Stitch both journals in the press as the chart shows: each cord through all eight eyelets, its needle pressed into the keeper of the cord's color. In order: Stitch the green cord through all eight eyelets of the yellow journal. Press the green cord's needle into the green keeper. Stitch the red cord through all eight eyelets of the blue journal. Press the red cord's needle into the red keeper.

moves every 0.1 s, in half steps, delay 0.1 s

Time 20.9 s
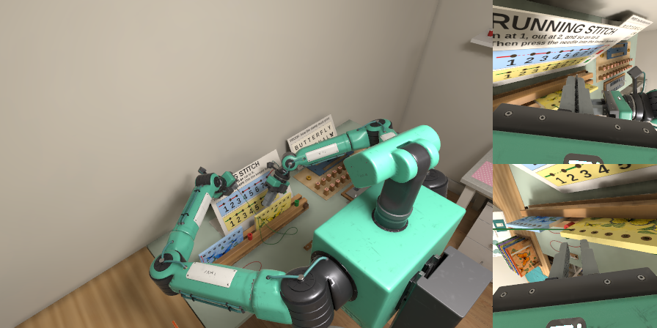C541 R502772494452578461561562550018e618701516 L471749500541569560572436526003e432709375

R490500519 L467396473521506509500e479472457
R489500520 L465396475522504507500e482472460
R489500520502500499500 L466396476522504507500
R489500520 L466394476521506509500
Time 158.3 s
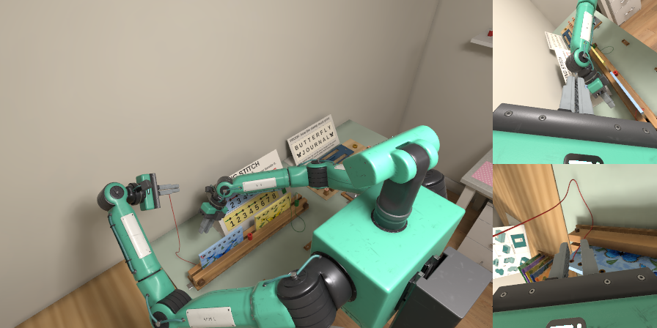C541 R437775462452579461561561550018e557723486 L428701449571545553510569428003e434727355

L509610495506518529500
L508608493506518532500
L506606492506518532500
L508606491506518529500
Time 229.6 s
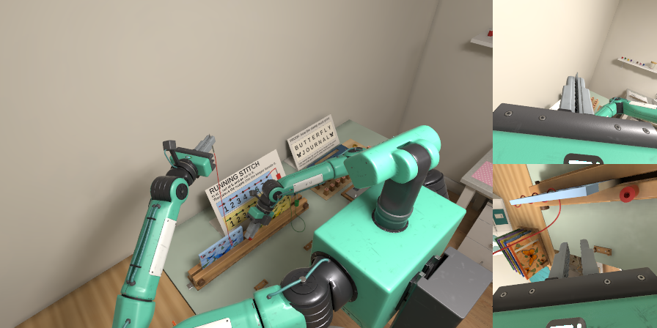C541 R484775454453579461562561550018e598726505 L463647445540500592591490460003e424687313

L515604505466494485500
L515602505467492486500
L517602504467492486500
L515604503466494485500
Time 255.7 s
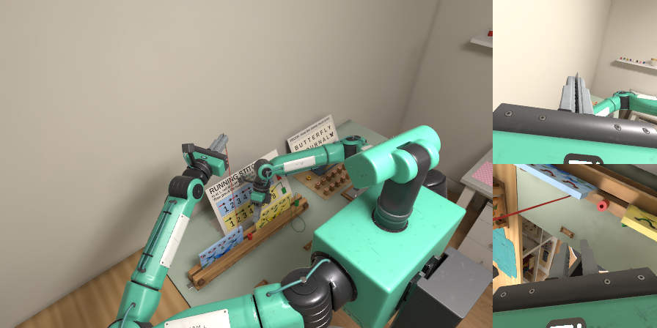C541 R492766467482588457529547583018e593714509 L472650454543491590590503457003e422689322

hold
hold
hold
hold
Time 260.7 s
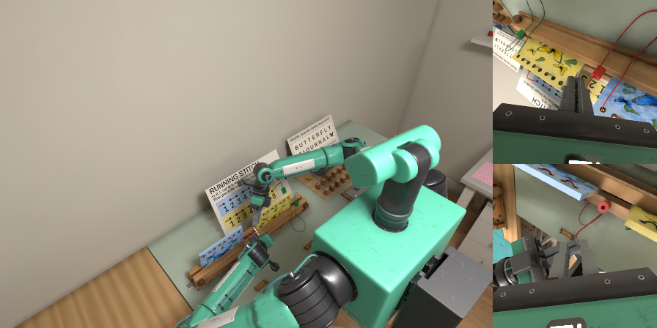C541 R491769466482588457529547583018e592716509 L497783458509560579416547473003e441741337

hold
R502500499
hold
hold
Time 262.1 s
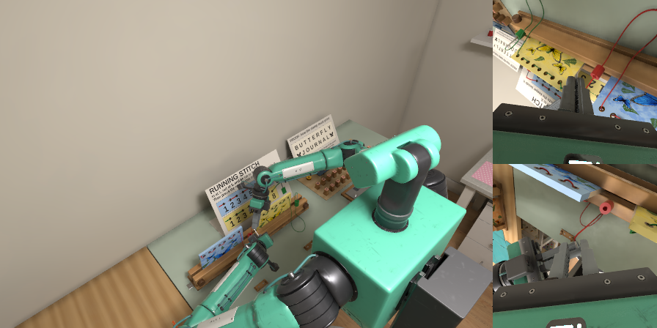C541 R490774464482587455530549582018e592718507 L496783457509560579416547473003e441741336

R501510492499500498500
R502504496
R502500499
hold
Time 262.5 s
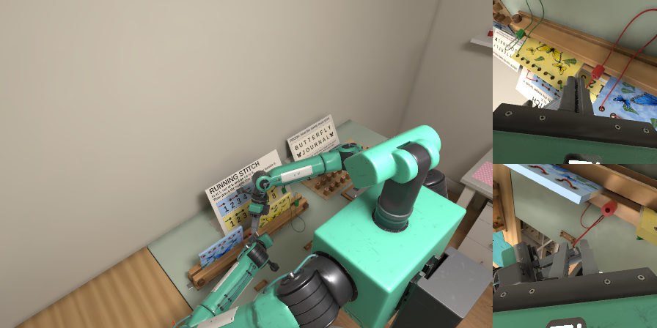C541 R490777462482587454531549581018e590720506 L496783457509560579416547473003e441741336

R503496500501500502482
hold
R502498499
hold
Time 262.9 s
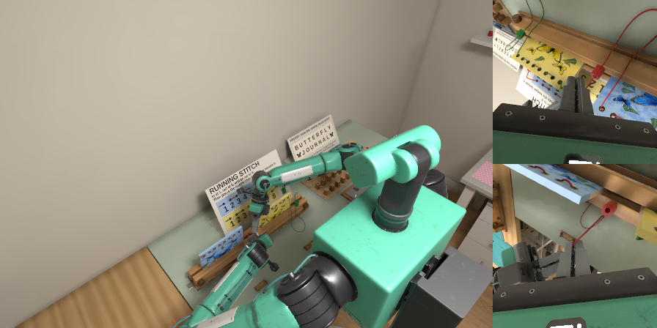C541 R490777462482587455531549582002e591720506 L496783457509560579416547473003e441741336

L502498499500500500515
hold
hold
hold
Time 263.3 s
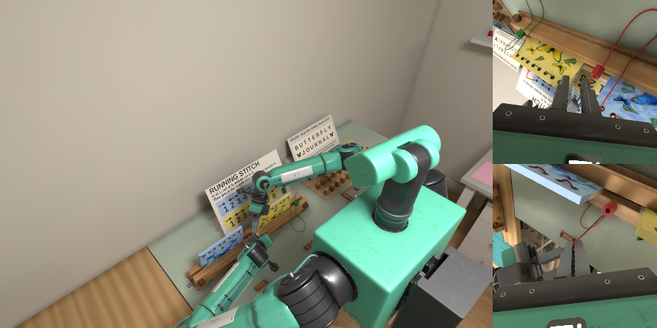C541 R490777462482587455531549582002e590720506 L496783457509560579416547473018e441741336

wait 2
L501490489
L500482476
L499472462
R502498499501500502500 L495466454
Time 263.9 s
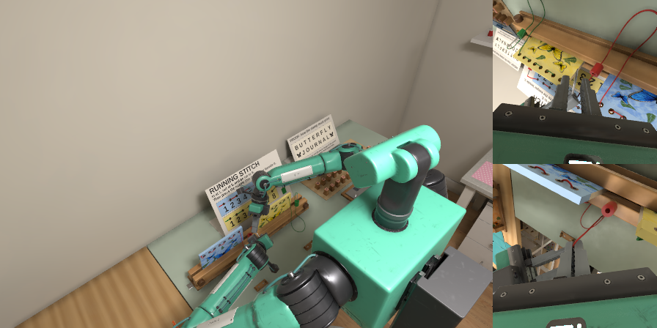C541 R490777462482587455531549582002e590720506 L496780454509560579416547473018e440739334

R498500504509500511500 L493472461
R496500511518500518500 L494482471
R493500514524498524500 L493488477
R493500514525498526500 L492490478
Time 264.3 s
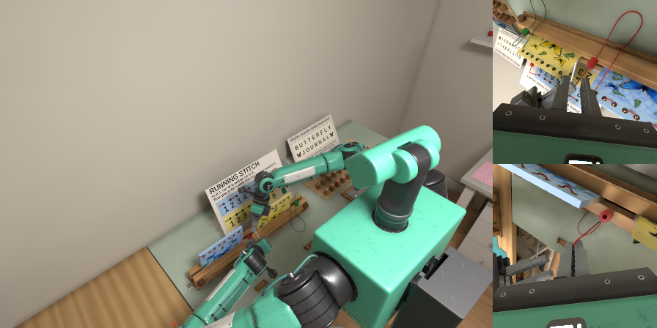C541 R489778464474589463526544586002e592720507 L494775446509560579416547473018e437734327

R493500514525498526500 L489490478
R492500512526498527500 L488490476
R492500512526498527500 L485490476
R492500512525498526500 L483492475
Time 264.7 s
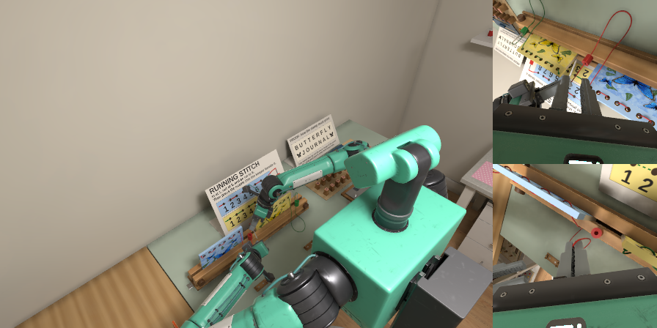C541 R487778467457588480517529594002e597719508 L491773441509560579416548473018e436730321

R493502514525498526500 L478492471
R495506515526498527500 L473492465
R493506514526498527500 L466492461
R492506512525498526500 L465492459
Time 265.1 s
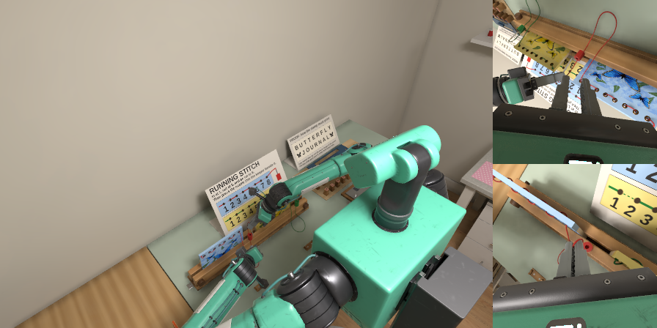C541 R484779470440580496511513599002e602723508 L485772434509560579416547473018e434723313

R494506511520498520500 L468494466
R497504508515500514500 L478496477
R500502506509500508500 L491498489
L500498497
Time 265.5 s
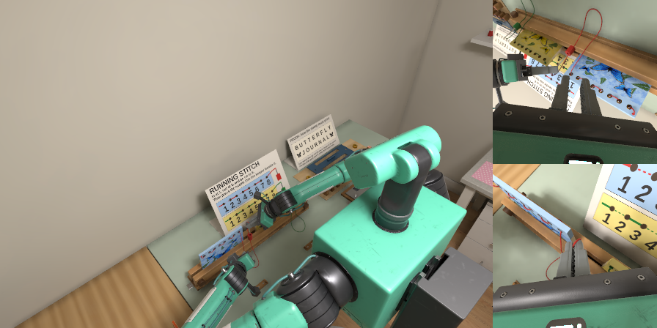C541 R483781472430572506509500600002e606728506 L478771428509560579416547473018e434715304

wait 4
L504498499
hold
hold
R504504499
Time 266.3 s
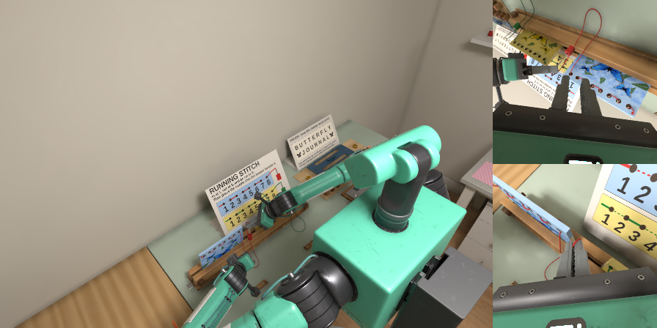C541 R483781473430571506509500600002e606729505 L478771428509560579416548473018e434714304

R504512499
R503520500
R502524499
R503524500
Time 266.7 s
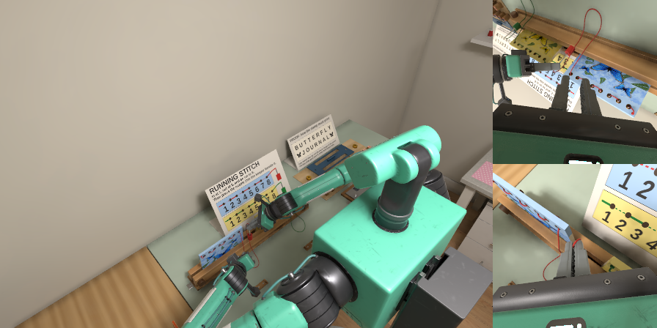C541 R483784473430571506509499600002e606730505 L478771428509560579416548473018e434714304

R502518499
R500514500
R500512500
R497516500
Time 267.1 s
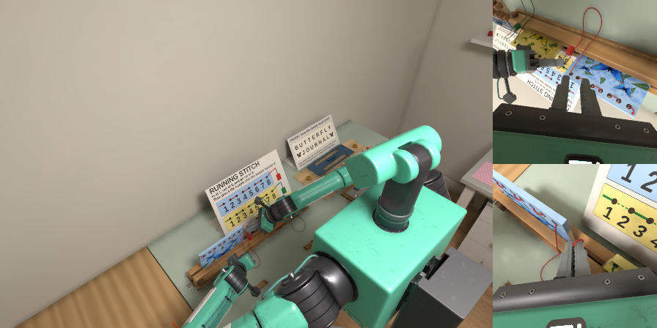C541 R483788472430571506509499600002e606732503 L478771428509560579416547473018e434714304

R496520501
hold
hold
R497514500
R500508500
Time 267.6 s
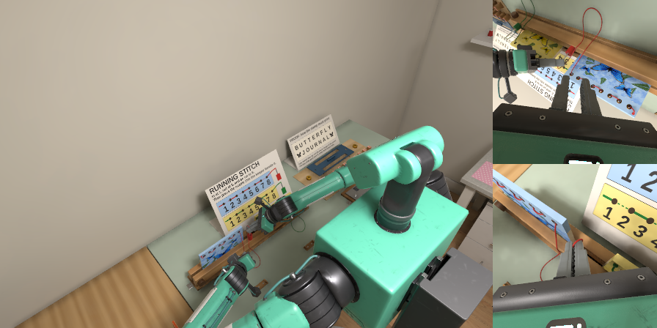C541 R483788472429571506508499600002e606732503 L479771428509560579416547473018e434714304

R502504499
R504500499499500498516
hold
hold
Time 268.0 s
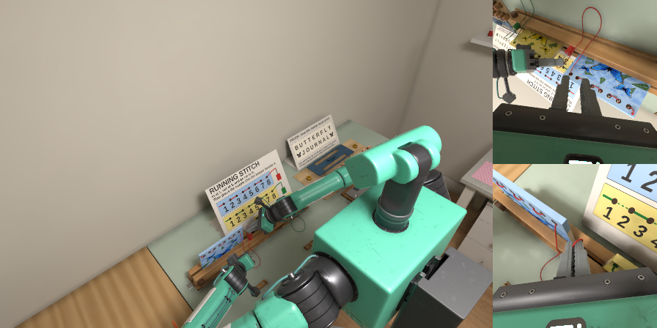C541 R483788472430571506508500600008e607732503 L478771428509560579416548473018e434714304

hold
R504494499
R508490501
R516484500
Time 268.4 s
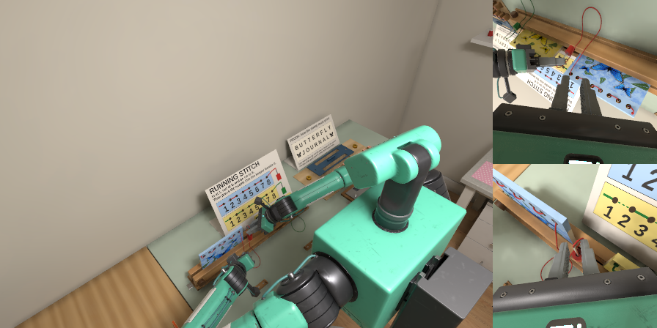C541 R483788472430571506508500600018e607732503 L478771428509560579416548473018e434714304

R527474498
R534466497
R529472496
R519480497
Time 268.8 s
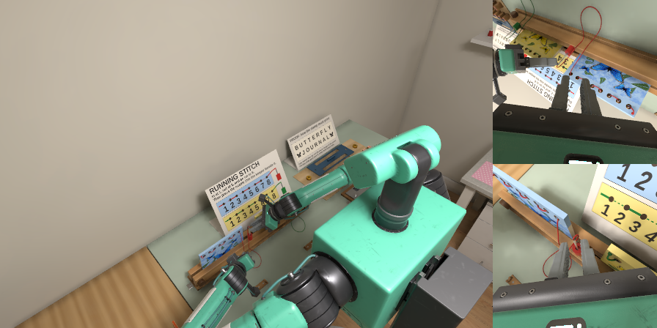C541 R488783472430571506509500600018e611729505 L478771428509560579416548473018e434714304

R510490499
hold
hold
hold
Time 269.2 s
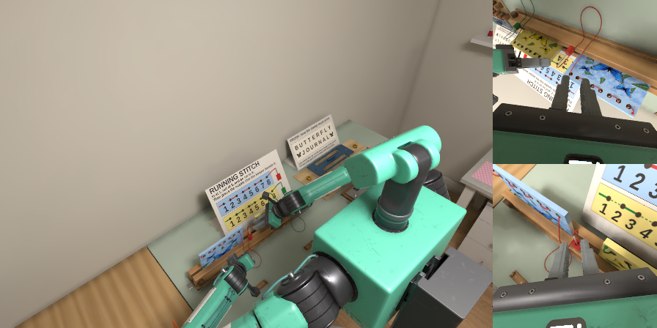C541 R490781472430571506508500600018e613728506 L478771428509560579416548473018e434714304

R508492501
R518482503
R532466509
R544450515
R554438520
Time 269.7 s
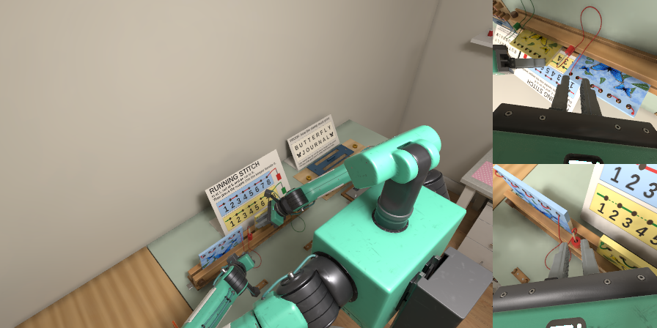C541 R494777473430571506509500600018e617726508 L478771428509560579416548473018e434714304

R558434521
R554438520
R547446515
R535460510
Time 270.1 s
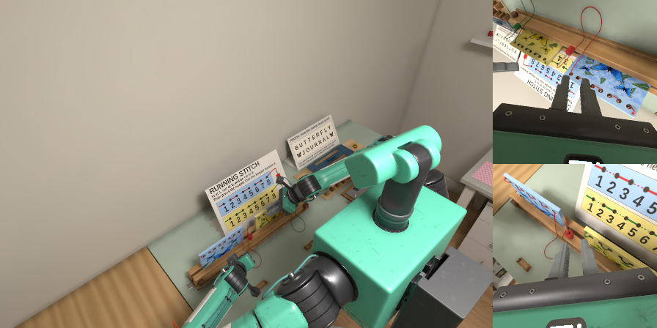C541 R506763477430571506509500600018e629716511 L478771428509560579416547473018e434714304

R521478506
R510490502
hold
R502498499
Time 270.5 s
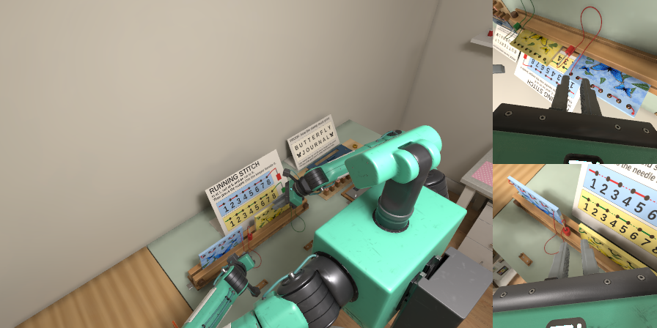C541 R511757479430571506508500600018e634711512 L478771428509560579416547473018e434714304

hold
hold
hold
hold
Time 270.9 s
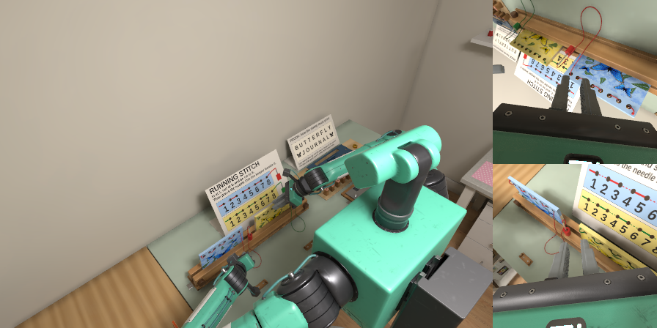C541 R511757479430571506508500600018e634711512 L478771428509560579416547473018e434714304

hold
hold
hold
hold
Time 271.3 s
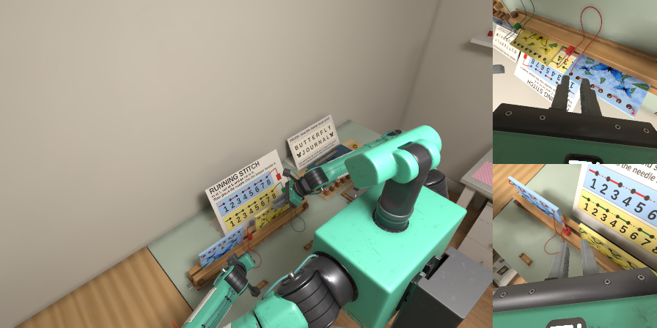C541 R511757479430571506509500600018e634711512 L478771428509560579416547473018e434714304

done
